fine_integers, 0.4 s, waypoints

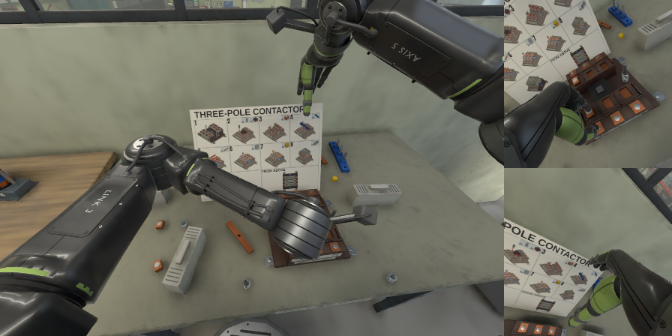R 580 -83 325, 0 0 -100, 100 0 0, 96, tips 15 -12 123, 21 106 124, 4 106 125, -13 107 122, -28 104 102. L 325 -88 95, -10 -21 -97, -98 -16 13, 16, tips 15 -25 124, 15 -68 125, 7 -44 69, -10 -41 62, -22 -40 56. Base. Camera 105 6 535, 71 7 -70, 9 -100 0
58032,-8267,32537,-22201,-22201,27,9600,1493,-1204,12306,2112,10565,12424,394,10633,12532,-1256,10669,12163,-2816,10436,10223,32527,-8826,9521,22323,-18687,921,1556,1511,-2527,12440,1519,-6781,12547,678,-4385,6850,-1013,-4130,6154,-2153,-3955,5603,0,0,0

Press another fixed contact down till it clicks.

58011,-8209,32532,-22209,-22210,28,9600,1492,-1200,12307,2112,10562,12425,393,10631,12533,-1256,10666,12164,-2816,10434,10224,32534,-8746,7946,22326,-18692,940,1517,1483,-2511,12439,1524,-6852,12535,579,-4371,7130,-1011,-4131,6467,-2140,-3932,5878,0,13,0
